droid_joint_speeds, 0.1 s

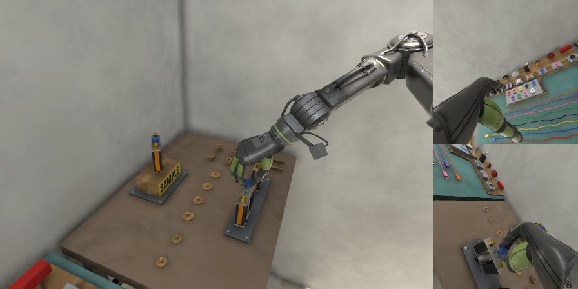R joints 21 102 -37 133 56 -38 39, 381 -354 147, 9 -10 -99, 96 29 6, 11, tips 15 32 124, 23 56 125, 7 60 124, -10 43 56, -22 42 51. L joints 86 54 -43 97 68 -103 31, 511 320 382, 0 0 -100, -100 0 0, 96, tips 15 12 123, 21 -106 124, 4 -106 125, -13 -107 122, -28 -104 102. Torso joints 438. Base. Camera 401 137 547, 11 -85 -52, -99 -14 3

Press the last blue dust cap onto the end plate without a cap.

[0.03, -0.09, -0.04, 0.13, -0.42, -0.22, 0.23, 1.00, 0.000, 0.000, 0.000, 0.000, 0.000, 0.000, 0.000, 0.000, 0.000, 0.000, 0.000, 0.000, 0.000, 0.000, 0.000, 0.00, 0.00, 0.00, 0.00, 0.00, 0.00, 0.00, 0.00, 0.000, 0.000, 0.000, 0.000, 0.000, 0.000, 0.000, 0.000, 0.000, 0.000, 0.000, 0.000, 0.000, 0.000, 0.000, 0.000, 0.000, 0.000, 0.00]
